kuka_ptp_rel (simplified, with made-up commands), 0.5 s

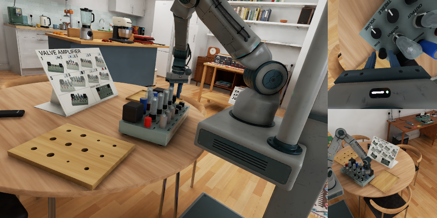R joints -40 48 -62 124 62 48 137, 463 -60 831, 0 0 -100, 32 95 0, 37. Torso joints 483. Base. Camera -100 772 1128, 56 -75 -35, -77 -63 13

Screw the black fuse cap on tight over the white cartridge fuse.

PTP_REL {A1 7.70, A2 -7.51, A3 11.36, A4 -0.15, A5 -10.97, A6 -8.13, A7 -52.96}
